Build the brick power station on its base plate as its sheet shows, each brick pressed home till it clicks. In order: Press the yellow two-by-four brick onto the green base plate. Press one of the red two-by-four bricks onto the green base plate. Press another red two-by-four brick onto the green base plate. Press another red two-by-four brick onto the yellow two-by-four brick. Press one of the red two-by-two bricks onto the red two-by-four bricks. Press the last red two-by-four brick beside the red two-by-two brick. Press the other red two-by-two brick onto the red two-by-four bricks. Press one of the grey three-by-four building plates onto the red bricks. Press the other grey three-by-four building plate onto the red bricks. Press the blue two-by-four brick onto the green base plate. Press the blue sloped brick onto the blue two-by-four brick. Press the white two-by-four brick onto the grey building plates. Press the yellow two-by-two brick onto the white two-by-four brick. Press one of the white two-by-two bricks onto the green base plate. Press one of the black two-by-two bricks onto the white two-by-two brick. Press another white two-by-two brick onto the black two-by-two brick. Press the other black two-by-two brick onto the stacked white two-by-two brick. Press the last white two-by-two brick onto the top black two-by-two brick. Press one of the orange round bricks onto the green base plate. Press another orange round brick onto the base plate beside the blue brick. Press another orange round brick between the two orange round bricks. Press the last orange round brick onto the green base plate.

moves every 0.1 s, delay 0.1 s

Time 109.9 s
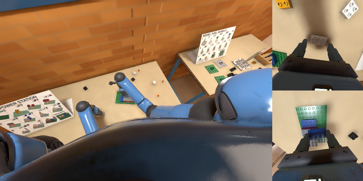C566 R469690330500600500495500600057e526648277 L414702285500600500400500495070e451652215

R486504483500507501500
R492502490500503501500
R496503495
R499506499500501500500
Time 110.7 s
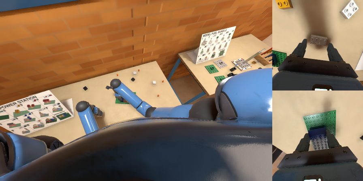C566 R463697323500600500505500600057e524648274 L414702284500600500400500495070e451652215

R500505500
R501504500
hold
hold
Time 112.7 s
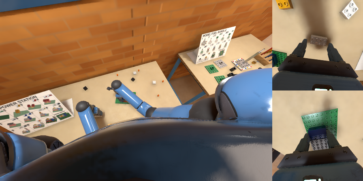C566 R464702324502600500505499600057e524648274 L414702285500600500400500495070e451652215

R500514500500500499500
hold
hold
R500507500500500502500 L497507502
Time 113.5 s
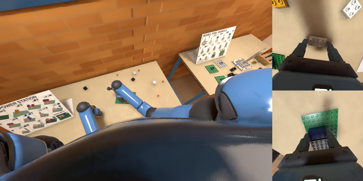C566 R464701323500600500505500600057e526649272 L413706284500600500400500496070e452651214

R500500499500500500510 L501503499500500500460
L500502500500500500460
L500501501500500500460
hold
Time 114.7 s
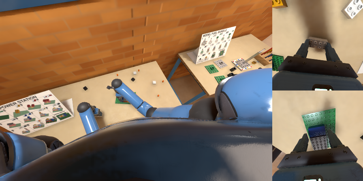C566 R466696325500600500505500600057e527649273 L413705284500600500400500496057e452652215

R546494525500499500500 L517480510
R551495529 L531480518500501500500
R552496529500499500500 L544481525500502500500
R552496529 L549482527500502499500
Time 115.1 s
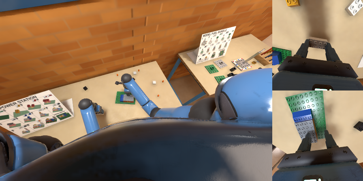C566 R486694336499600500504500600047e534650274 L423697291499600500400499497057e447652216

R552498529500499499500 L550483528500502499500
R552501529 L550485528500502499500
R552504529501499499500 L549487527500502499500
R552506529 L549492527500502499500
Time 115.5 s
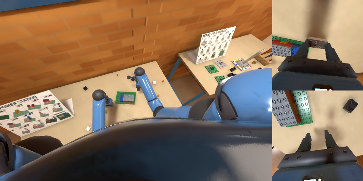C566 R506694347499600500503500600047e539650276 L443690301499600500400499499057e443653225

R552508529500499499500 L550497528500502499500
R552509530 L550500529500502499500
R551509529 L548502528500502499500
R543508525501499500500 L541502523
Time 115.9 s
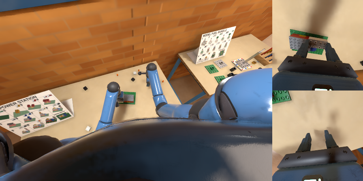C566 R529697360500600499502501600047e543649283 L464688314499600500400499503057e445653240

R534508519 L532501518500501499500
R522507512 L521499512
R512504507 L511499506
R504502502 L504503502
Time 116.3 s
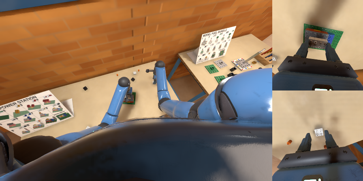C566 R545701369499600500501500600047e547646289 L479688322500600500400500504057e451651251

L501508501
R500500500 L500509501
L500508500
L500506500
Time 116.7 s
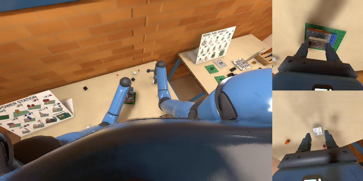C566 R546701370500600500501500600047e547646290 L480692323500600500400500504057e451651251

L500503500
L499501500
L499501499
hold
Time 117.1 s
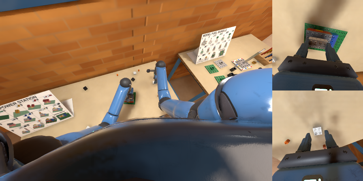C566 R546701370500600500501500600047e547646290 L480693323500600500400500504057e451651250

hold
hold
L500500499500501500500
L499501499
L499501499
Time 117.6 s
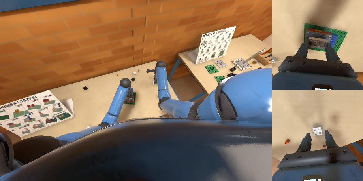C566 R546701370500600500501500600047e547646290 L480693322500600500400500505057e451651250

hold
L500501499
L500502500
hold
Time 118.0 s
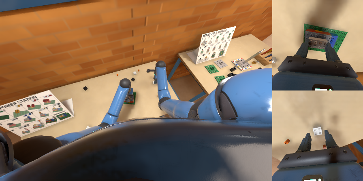C566 R546701370500600500501500600047e547646290 L480694322500600500400500505057e451651250

L500501501
L500502501
L501503500
L500506500
L500509499
L500513499
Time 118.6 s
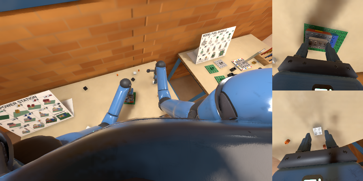C566 R546701370500600500501500600047e547646290 L480694323500600500400500505057e451651250

L500515499
L500513499
hold
hold
L499506499
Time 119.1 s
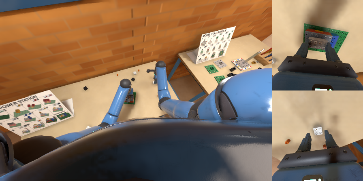C566 R546701370500600501501499600047e547646291 L480695323500600500400500505057e451651251

L499501499499500500510
L500500499
hold
hold
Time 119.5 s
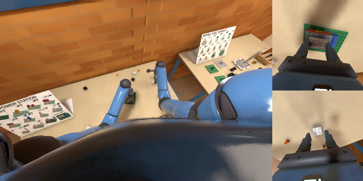C566 R546701370500600500501500600047e547646289 L480695322500600500400500505063e450651249

hold
L500499500
L500498501
L500494501
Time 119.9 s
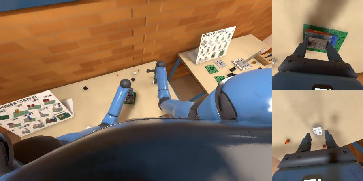C566 R546701370500600500501500600047e547646290 L480695322500600500400500505067e451651250

L499490498500500500480
L495491491501498500500
L489494481500496500500
L479494466500494500500
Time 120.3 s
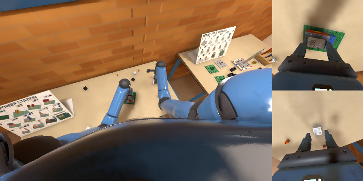C566 R546701370500600500501500600047e547646290 L477691318500600500400500502067e449652246

L471494453500492500500
L468498447500490500500
L467502446499489500500
L468506446499490500500
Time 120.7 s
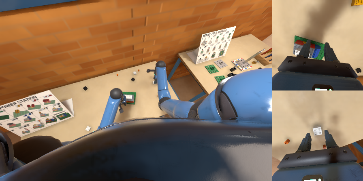C566 R546701370500600500501500600047e547646290 L466690299500600500401501490047e443653229

L468509447500490501500
L468511447500490501500
L469512449500490500500
L474513456500492500500
